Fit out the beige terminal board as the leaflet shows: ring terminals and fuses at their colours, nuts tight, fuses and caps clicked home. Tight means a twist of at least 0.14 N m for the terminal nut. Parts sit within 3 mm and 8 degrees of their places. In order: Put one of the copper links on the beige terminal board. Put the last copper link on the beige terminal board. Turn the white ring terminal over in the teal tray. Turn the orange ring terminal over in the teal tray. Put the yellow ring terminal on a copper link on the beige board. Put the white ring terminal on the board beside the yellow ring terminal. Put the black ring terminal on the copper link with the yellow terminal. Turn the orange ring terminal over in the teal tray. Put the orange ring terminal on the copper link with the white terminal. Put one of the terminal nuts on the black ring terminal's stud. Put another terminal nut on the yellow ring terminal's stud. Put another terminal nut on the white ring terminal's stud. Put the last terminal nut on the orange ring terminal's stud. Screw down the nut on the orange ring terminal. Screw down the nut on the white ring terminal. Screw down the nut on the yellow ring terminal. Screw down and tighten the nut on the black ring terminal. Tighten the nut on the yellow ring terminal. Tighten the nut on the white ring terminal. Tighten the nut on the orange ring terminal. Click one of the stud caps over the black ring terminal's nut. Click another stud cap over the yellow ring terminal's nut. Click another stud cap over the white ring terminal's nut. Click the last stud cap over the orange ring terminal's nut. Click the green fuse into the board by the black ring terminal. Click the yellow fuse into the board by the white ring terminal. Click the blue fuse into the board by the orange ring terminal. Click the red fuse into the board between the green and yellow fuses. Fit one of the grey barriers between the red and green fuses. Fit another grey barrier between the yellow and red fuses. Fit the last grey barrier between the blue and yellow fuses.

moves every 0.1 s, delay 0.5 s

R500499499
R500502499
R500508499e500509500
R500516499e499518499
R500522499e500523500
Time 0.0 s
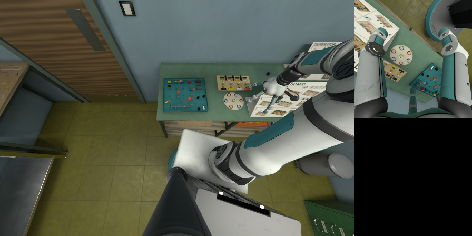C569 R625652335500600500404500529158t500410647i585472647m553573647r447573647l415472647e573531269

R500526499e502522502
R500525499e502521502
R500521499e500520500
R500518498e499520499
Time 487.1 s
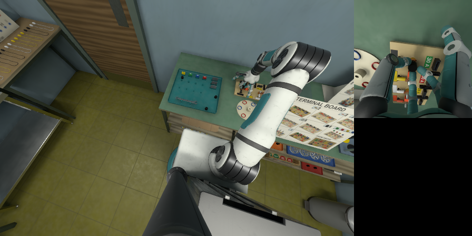C569 R630693384500600500589500545025t500479646i591471644m511516646r488516646l410471645e591569312

hold
hold
R497489497500501500500l496499496
R492480493500502500500l496499496
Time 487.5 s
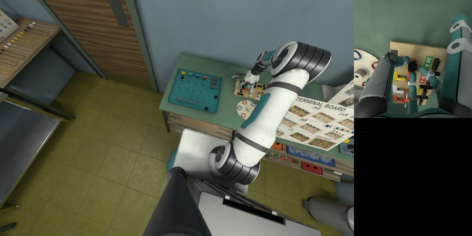C569 R630693384500600500589500545030t500477647i608465634m514519647r486519646l394466635e591569312

R476483484500504500500
R459494474500507500500l496499496
R449499469500508500500l496499496
R447499467500508500500
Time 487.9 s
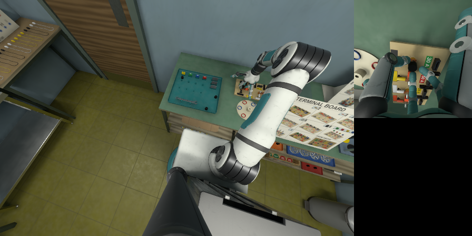C569 R630693384500600500589500545030t500477647i612464630m514519647r486519646l392464633e591569312

R447499467500509500500
R448500467500509501500
R448500467499509501500
R448499467499508501500
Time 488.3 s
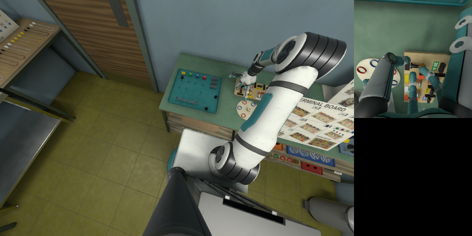C569 R618687376501600500592499538030t500477646i612464630m514519647r486519646l391465633e585560307

R447499467500508501500
R448500466500509501500
R450500467500509500500
R453499470500508500500
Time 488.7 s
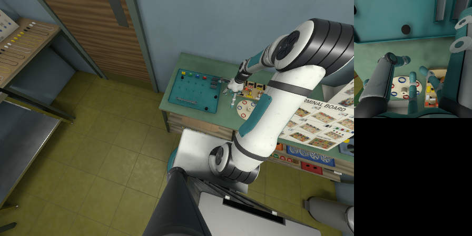C569 R595688363501600501597499526030t500477646i612464630m514519647r486519646l391465632e574548300

R463499476500506501500
R475500483499504501500
R489500491
R497499497
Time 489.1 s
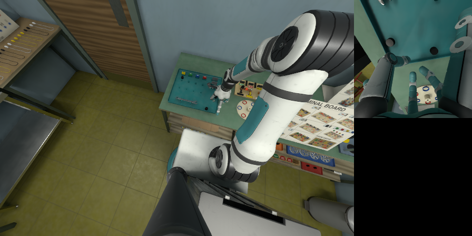C569 R572688349501600500599499513030t500477646i612464630m514519647r486519646l391465632e564541294

R501499499500500501500
hold
hold
hold
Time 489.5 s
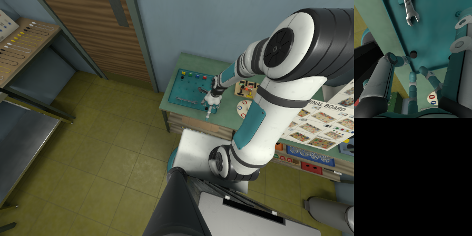C569 R558688340501600500600499505030t500477647i612464630m514519647r486519646l391465632e556537289

hold
R501510502
R501521504
R501526504
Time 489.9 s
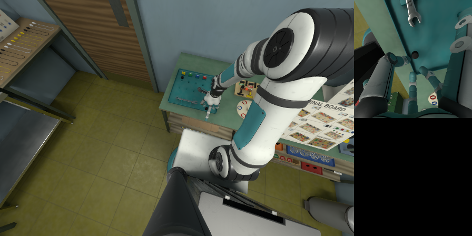C569 R558688340501600500600499505030t500477647i612464630m514519647r486519646l391465632e556537288

R501524503501500501500
R501518501
R501512499
R501505499
hold
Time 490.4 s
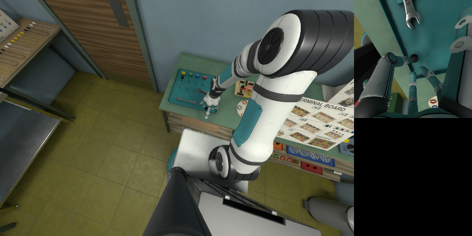C569 R558694341501600499600499505030t500477647i612464630m514519647r486519646l391465632e556540293

R500499499
hold
Rt500502500m499499500r501499500
Rt500505500m497496500r503497500
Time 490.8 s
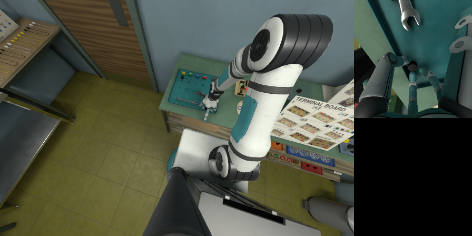C569 R558701342500600500600500505030t500477647i612464630m514519647r486519646l391465632e557545300

hold
Rt500505500m497496500r503497500
Rt500505500m497496500r502496500
Rt500505500m497496500r502496500
Rt500501499m499499499r500499499
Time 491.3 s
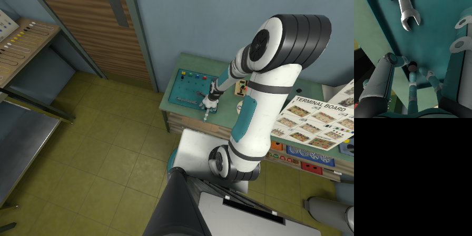C569 R558701342500600500600500505029t500478647i612464630m513519647r487518646l391465632e557545301

Rt500504497i499500501m498497497r502497498l498499498
R501500499t500507495i494502505m496495496r504495496l501500501
Rt500507496m497495497l504501504
Ri494502505l506502505
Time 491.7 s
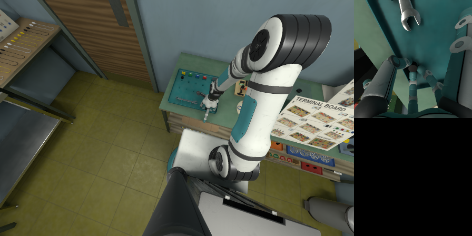C569 R558701342500600500600500505020t500483647i612464630m510514647r489515647l391465632e557545301

Ri494502505l506502505
Ri494502505r503496498l505502504
Ri494502504
Ri494502504
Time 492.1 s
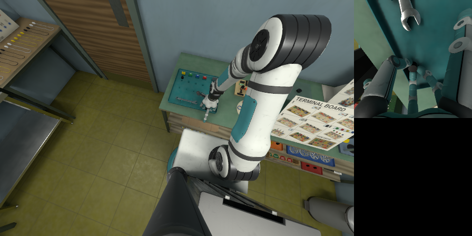C569 R558701342500600500600500505018t500484646i609465632m510514646r489515646l392465634e557545301

Ri494502504l501500501
Ri494502504
hold
R501499499
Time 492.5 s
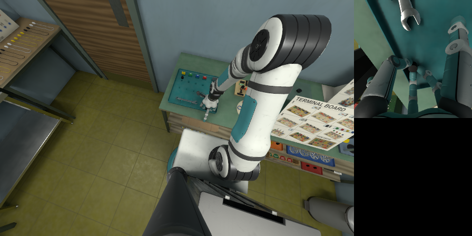C569 R558701342500600500600500505018t500484646i603467638m510514646r490515646l398467639e557545301

hold
hold
hold
R501492499
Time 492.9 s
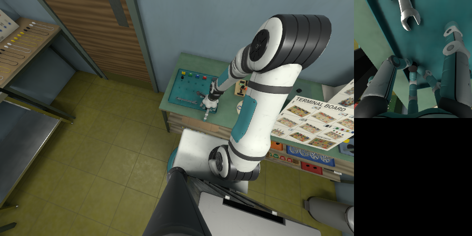C569 R558701342500600500600500505018t500484646i595469643m510514646r490515646l400468640e557545301

R501484499
R501477498
R500475498
R500483499
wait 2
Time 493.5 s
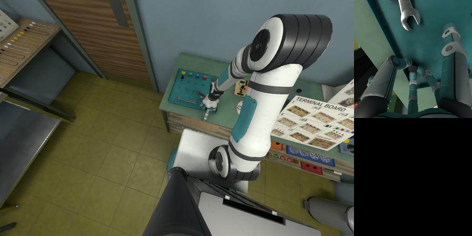C569 R558700342500600500600500505018t500484646i594470644m510514646r490515646l400467640e557545299

hold
R501499499
R509495503500499500500
R523488509500498500500
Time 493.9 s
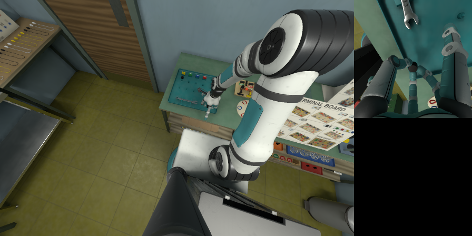C569 R558692342500600501600500505018t500484646i594470644m510514646r490515646l400467640e556540293

R539482515500497500500
R551480520500496500500
R558483523500496500500t500505498r504495497l501500500
R561490524500495499500
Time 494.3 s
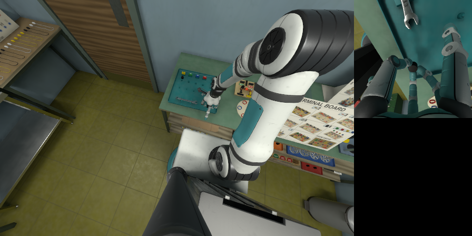C569 R558692342500600500600500505018t500484646i594470644m510514646r490515646l400467640e557540292

R563495525500495499500l502501501
R563498525500495499500t500506497l505502503
R563500525500495499500
R562500525500495499500
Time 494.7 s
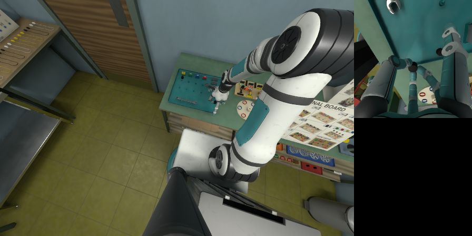C569 R573685348499600500600501509018t500484646i594470644m510514646r490515646l400467640e563539291

R562499525501495499500l503501501
R562499525501495499500
R562499525500495500500l502501501
R560500525500495500500r503495498l503501501
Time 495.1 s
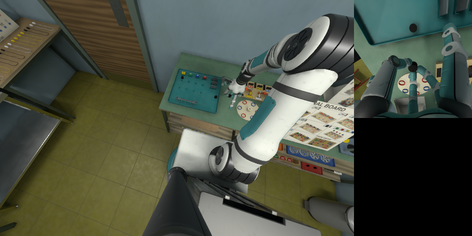C569 R599683359499600500599501516018t500484647i594470644m510514646r490515646l403468641e574544295

R549505520
R529514511501498499500
R512515504
R502507501
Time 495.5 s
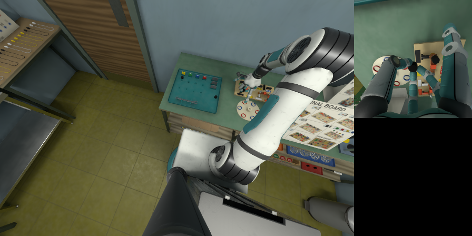C569 R626683370500600500597500524018t500484646i594470644m510514646r490515646l408470644e587555302

hold
R499499499
hold
hold
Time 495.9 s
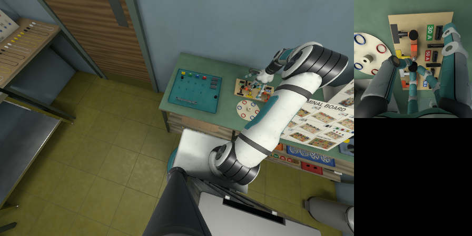C569 R647686378499600499596501529018t500484646i594470644m510514646r490515646l411471645e597569307

hold
R499499500
hold
R499499499
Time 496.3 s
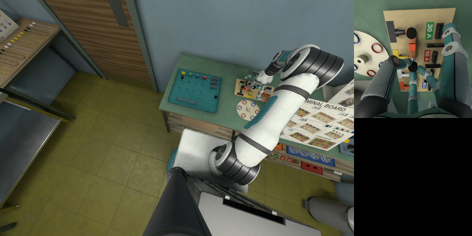C569 R648688379500600500596500529018t500484646i594470644m510514646r490515647l411471645e598570308

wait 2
R499502499
R498505498
R498506498
R499505499
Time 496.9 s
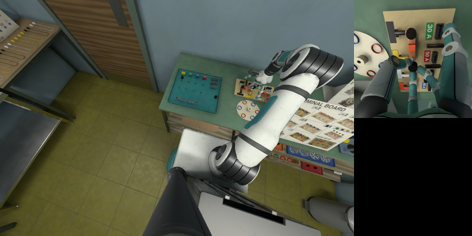C569 R647688379500600500596500529018t500484646i594470644m510514646r490515647l411471645e598570308

R500505500500500499500
R500504500
R500502499
hold
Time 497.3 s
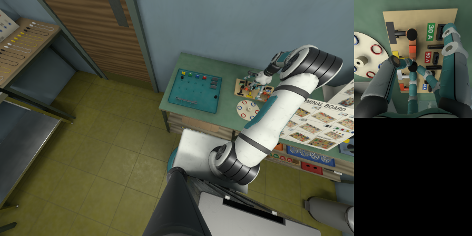C569 R647689379500600500596500529018t500484646i594470644m510514646r490515647l411471645e598571308

hold
hold
Rt500510494i501499499m495493496r506492494l498499499
R500500499t500515491m492489493r508488491
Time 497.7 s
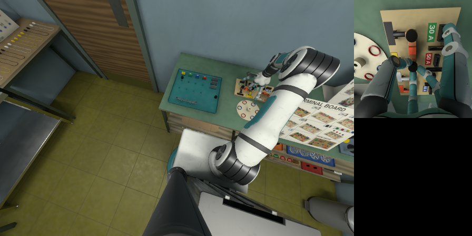C569 R647692379501600500596499529018t500484646i594470644m510514646r490515647l411471645e598572309

R500503499i500500499l499500500
R499506499i499501500l501500501
R499507499i497501501r508489493
R499508499i496501502
hold
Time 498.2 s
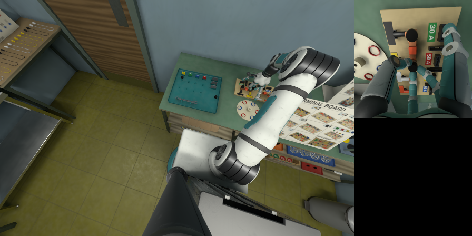C569 R647692379501600500596499529017t500484646i594470643m510514646r490514646l410471644e598572309

hold
hold
R499504498
R499501498
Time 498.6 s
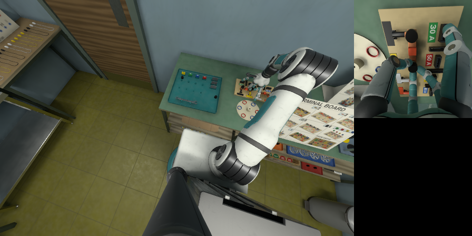C569 R647694379501600500596499529016t500485646i592470643m509513646r490514645l410471645e599573310

R499499498
R499497498
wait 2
Rt500511494m495491495r506491494
Rt500504498m498497498r502497498
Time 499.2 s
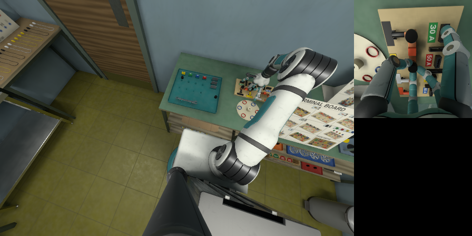C569 R647693379501600500596499529016t500485646i590471645m509513646r490514645l410471645e599573310

Rt500499500m500501500r499500500
hold
R500499499t500499500m500500499r499500500
Rm500500499r500500499
Rt500497499m502502499r498502499
Rt500496500m502503500r498503500
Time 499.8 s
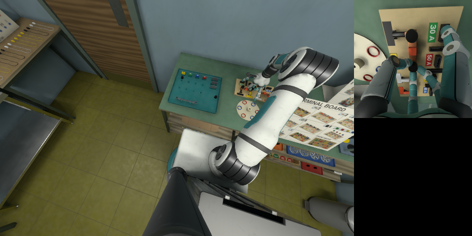C569 R647693379501600500596499529019t500484646i590471645m510515647r490515646l410471645e598573309

Rt500497500
Rt500498501i510497494r499501501l490497494
Rt500498501i513496492l485495491
Ri513496492m501500500l482494488
Ri511496492l486496490
Rt500499500i509497493l491497493
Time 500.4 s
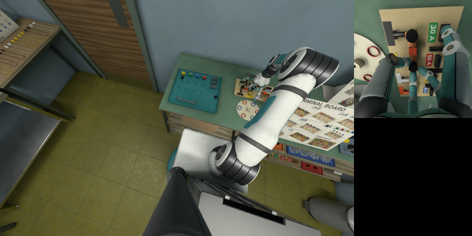C569 R647693379501600500596499529026t500480646i590471645m512517646r488518646l410471645e599573309

Ri508498494
R499497499l498499498
R495487500500501500500i504499497l499500499
R488478502500502500500
